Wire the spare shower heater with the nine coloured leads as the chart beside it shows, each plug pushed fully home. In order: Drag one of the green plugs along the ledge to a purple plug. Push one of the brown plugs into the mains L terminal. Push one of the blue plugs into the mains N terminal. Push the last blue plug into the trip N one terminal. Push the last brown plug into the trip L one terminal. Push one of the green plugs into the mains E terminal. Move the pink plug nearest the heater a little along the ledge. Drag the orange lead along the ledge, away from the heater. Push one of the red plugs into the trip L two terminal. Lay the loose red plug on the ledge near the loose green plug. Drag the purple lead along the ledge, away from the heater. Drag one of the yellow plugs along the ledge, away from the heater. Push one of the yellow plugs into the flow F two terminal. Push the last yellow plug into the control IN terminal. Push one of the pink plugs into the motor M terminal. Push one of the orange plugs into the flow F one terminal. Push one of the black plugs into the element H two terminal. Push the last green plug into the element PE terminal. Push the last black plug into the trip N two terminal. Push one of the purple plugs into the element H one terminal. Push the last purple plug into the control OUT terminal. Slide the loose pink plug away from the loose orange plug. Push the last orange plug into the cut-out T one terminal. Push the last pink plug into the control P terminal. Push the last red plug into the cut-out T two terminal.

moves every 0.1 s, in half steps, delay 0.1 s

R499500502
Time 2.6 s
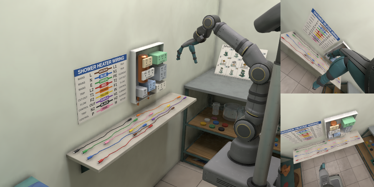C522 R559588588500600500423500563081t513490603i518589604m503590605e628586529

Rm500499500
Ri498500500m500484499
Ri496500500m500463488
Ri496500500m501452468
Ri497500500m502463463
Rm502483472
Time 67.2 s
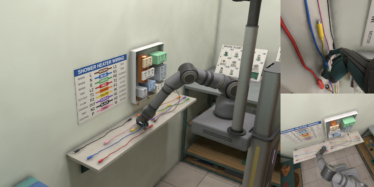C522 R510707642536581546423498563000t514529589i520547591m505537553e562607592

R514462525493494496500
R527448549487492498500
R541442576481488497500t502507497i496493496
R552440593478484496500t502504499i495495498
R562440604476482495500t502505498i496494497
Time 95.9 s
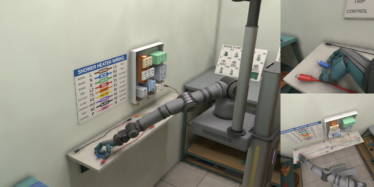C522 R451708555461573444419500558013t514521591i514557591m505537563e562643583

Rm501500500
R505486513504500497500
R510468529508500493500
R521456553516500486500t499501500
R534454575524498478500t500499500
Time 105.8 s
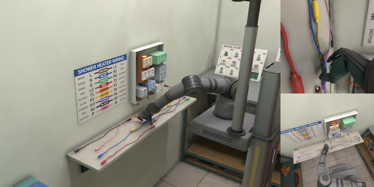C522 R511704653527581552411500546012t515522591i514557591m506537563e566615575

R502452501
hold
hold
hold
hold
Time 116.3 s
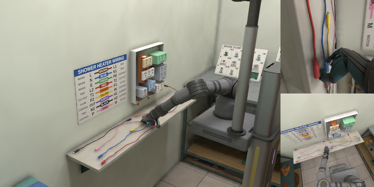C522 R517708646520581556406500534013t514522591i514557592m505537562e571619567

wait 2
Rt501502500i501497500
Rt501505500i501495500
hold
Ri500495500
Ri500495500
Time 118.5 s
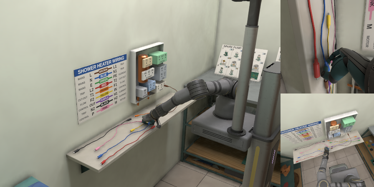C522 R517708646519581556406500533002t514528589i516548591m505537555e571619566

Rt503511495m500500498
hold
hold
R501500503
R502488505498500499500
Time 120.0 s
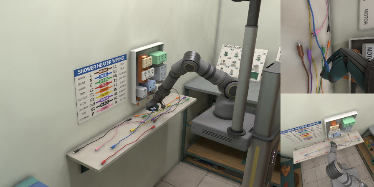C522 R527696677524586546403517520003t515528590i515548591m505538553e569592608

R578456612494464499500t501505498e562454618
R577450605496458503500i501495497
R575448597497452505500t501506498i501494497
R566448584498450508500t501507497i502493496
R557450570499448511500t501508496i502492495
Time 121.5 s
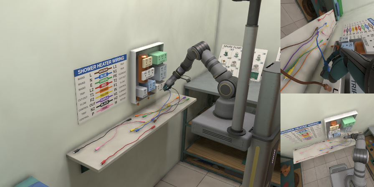C522 R548673708467587537429503430002t515528590i516547591m505538553e588590644

R505494503496466504500
R498500508496474503500t500505498
hold
R496502504499490502500
hold
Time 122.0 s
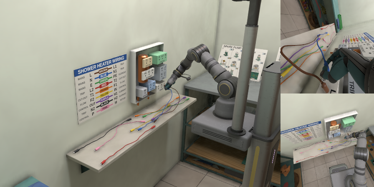C522 R548673709460587529442500419003t516527590i515547591m505538553e589595649

hold
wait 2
R496498503
R494496504502498501500
R488496505501496503500
R488496505501494503500
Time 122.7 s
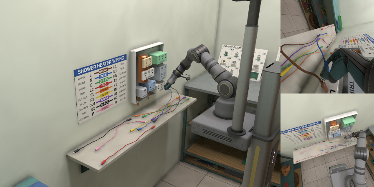C522 R547673709459586529443500418003t516527590i515547591m505538553e589596650

R488496507501496503500
R488498507
R488498507
R490500506
R489498508
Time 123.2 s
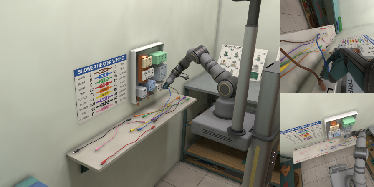C522 R544672710457586528445500417003t516527590i515547591m505538553e588598651

R489498508
hold
hold
Rt500507498i501493497
Rt500508497i502492496
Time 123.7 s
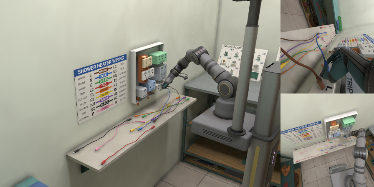C522 R543672711457586528445500417003t516527590i515547591m505538553e588599651

Rt500509496i502491495
Rt500510495i502490494
Rt500511495i501489493
hold
Rt500512495
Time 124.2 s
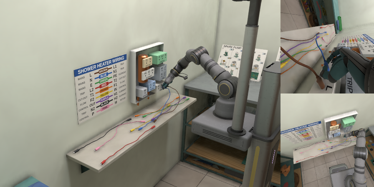C522 R543672711457586528445500417002t516528590i516547591m505538553e588599651

R496500504500494500500t501517491i503485489
R495500506500484500500i503484488
R491502509500480500500t501518490i503483488
R488500510500478500500
R488502510500482500500
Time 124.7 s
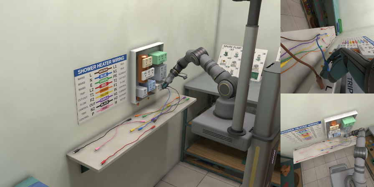C522 R543672711455586525451499413002t516528590i516547591m505538553e588602654

R487500509502484501500
hold
hold
hold
hold
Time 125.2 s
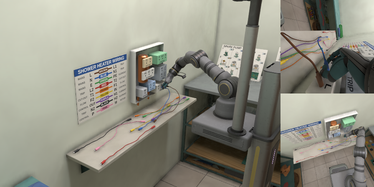C522 R542672712453586521458500409001t518529590i516547591m505538553e588605655

R489498504
R489496504
R487496505
R486496506
R483498507
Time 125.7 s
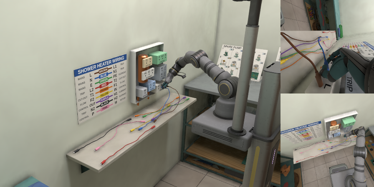C522 R542672712453586522458500409001t518529590i516547591m505538553e588605655

R486498506
R488498505
hold
hold
Rt497517491i503482488
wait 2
R494500504t498509496i502490495
R499500502t501500500i500499500
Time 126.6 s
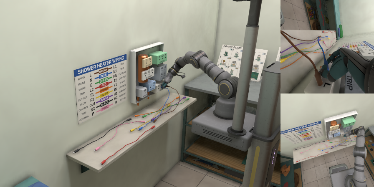C522 R541672712453586521458500409001t519529590i516547591m505538553e588606656

R501500503t500499500i500501500
R501500503t500498500i500502500
R504494500498500499500t499498500
R507484499t499496500i500502499
R511472496i501502499
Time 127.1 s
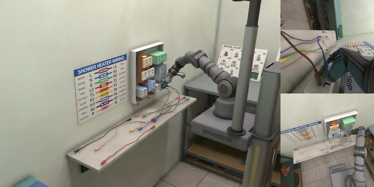C522 R542671712453586521458500409005t519527590i515550591m505538553e589605655

R514466494t500496500
R512472495t499500500i500503500m500499504
Rt498501501i499502501m500498506
Rt497501501m500498506
Rm500500505
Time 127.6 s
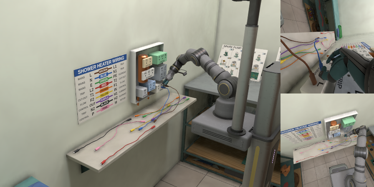C522 R544667711453586521458500409007t517525591i515553591m505536558e589601654

Rt498500500m500500504
hold
R501498498m500500502
R501488489497508496500
R499476479493516492500
R495474466487526489500
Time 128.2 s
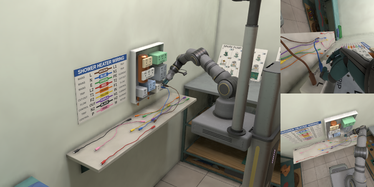C522 R544666711454586521457499410007t515525591i515553592m505536562e589599652

R487480458485534486500
R483492454481538484500
R480500450478542482500
R478512449475542483500
R479520447474544485500
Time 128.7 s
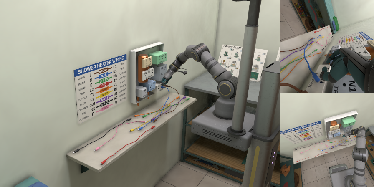C522 R542664702468593520436495423007t515525591i515553592m505536562e586591644

R479528447473544487500
R479534447472544488500
R477538446472542488500
R476540446471542490500
R477542444471542490500
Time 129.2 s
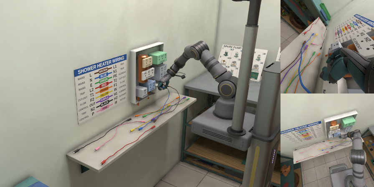C522 R538670692481598510416489446007t515525591i515553592m505536562e584588637

R477542444470542492500
R477540444470542494500
R477540444470542494500
R477538444469542496500
R477538442469542496500
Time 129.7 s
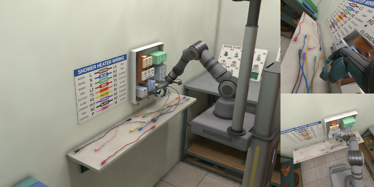C522 R533678680487599495404486475007t515525591i515553592m505536562e582587634

R477536442468542497500
R477534442468542497500
R476534441467540499500e487504482
R476532441467540499500
R476532441468540502500
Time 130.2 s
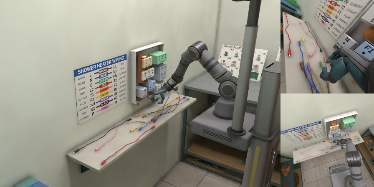C522 R528685668484596477401485506007t515525591i515553592m505536562e580587630

R475530443468540502500
R475528443467540504500
R473528442467540504500
R473526442467542504500
R473524442467542504500
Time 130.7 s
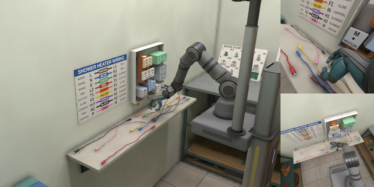C522 R523691656474589462407488536007t515525591i515553592m505536562e578588628

R471522441468540506500
R471522441468540506500
R474522445471538505500
R476524450475534505500
R477528457479526505500
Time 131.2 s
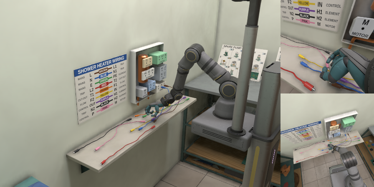C522 R516695644460578452421496561007t515525591i515553592m505536562e575590626

R479532465485520504500
R485526477
R493514488495508502500
hold
hold
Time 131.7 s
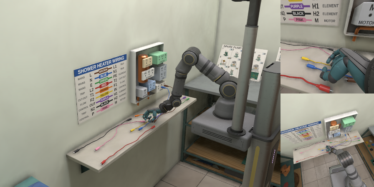C522 R513700638453573451428500570007t515525591i515553592m505536562e572594625

R500500500500500500500
hold
R498500499t499497500i499503500
R488504492500498500500e492506489
R478510480500496500500
R465518467500494500500
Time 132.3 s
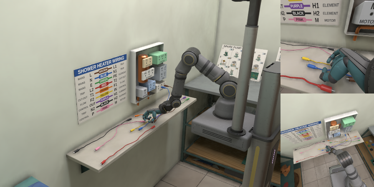C522 R511700637453573451428500569011t514523590i514556592m505536562e571594624

R455524460500494500500
R455528460
R463530466500496500500
R476526477
R486524484
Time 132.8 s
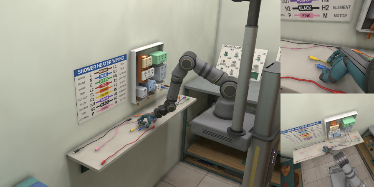C522 R504706630454573449426500567012t514522591i514556592m505536562e567600621

R493518492
R497512496
R500508500
hold
hold
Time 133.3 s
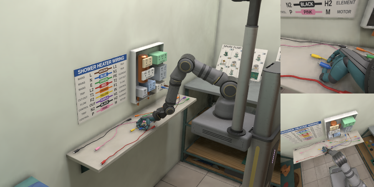C522 R503708629454573449426500567012t514522591i514556592m505536562e565602621

hold
Ri500501500
Rt500503500i500497500
Rt501505500i501495500
hold
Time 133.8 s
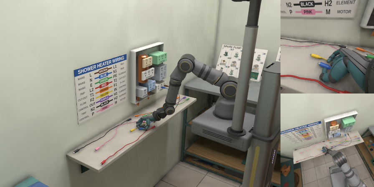C522 R503708629454573449426500567009t514524591i514555592m505536562e565602621

Ri500495500
Rt499497500i500495500
Rt499496500i500495500
Ri501494500
Ri501494500
